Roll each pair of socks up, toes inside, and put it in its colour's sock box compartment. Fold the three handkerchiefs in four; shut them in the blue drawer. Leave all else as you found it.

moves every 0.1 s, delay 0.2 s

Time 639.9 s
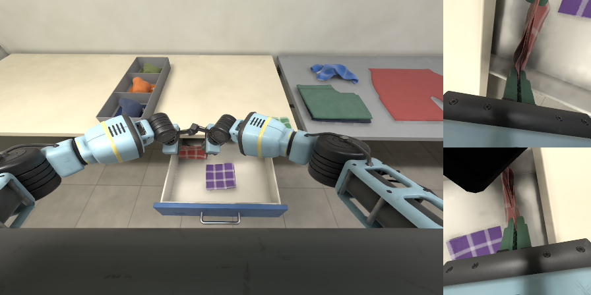C554 R481645354459586529501468595003e565578294 L454647351500595532499532405003e395577285 E500554

R500508485499500500500 L500508485
R500509485 L500509485499500500500
R500509485499500500500 L500509485499500500500
R500509485499500500500 L500509486498500500500
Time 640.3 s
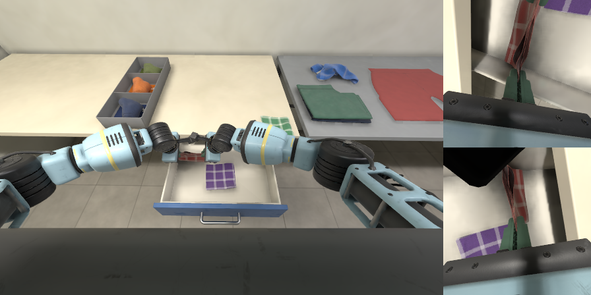C554 R481649347459586529501469595003e567581293 L454650344500595532499532405003e393579283 E500554

R500509486498500500500 L500510486498500500500
R500510486497500500500 L500511486498500500500
R500510487 L500511487498500500500
R500510487498500500500 L500511487498500500500
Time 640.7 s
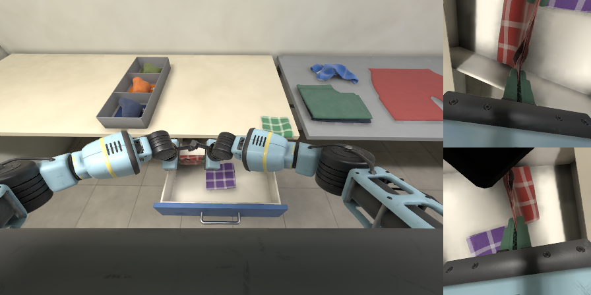C554 R481653341459587527501471596003e569583291 L454654338500596530499530404003e392581281 E500554

R500511487498500500500e502503498 L500511486498500500500
R501512486497500500500e501503497 L500511487498500500500
R500511487497500500500e501505496 L500511487497500500500
R500511486496500500500e500506496 L500512487496500500500
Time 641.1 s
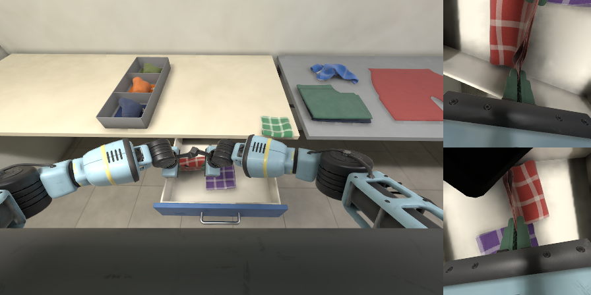C554 R481658335459588525501473596003e569585290 L454659332500596527499527404003e391583278 E500554

R500512486495500500500 L500513486495500500500
R500511487495500500500 L500511487494500500500
R500511486494500500500 L500511486494500500500
R500509486494500500500 L500510486494500500500
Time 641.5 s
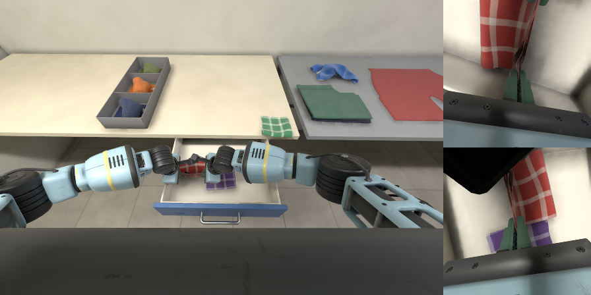C554 R480663329458589519501479598003e569588288 L454664327500598521499521402003e391585277 E500554

R500507487495500500500 L500507487495500500500
R500506489495500500500 L500505491496500500500
R501505494 L500503495
R501504497
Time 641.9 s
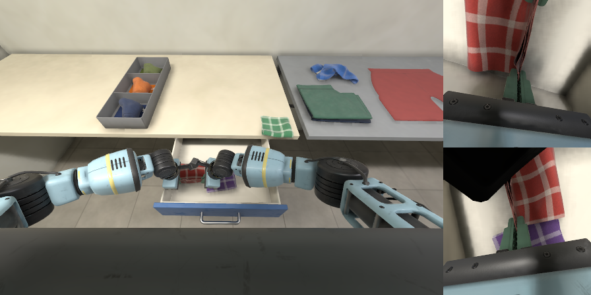C554 R480666324458590513502486599004e569590287 L454667322500599514499514401003e391586277 E500554

hold
L499502499
hold
R501502498498500499500 L499501497498501500500
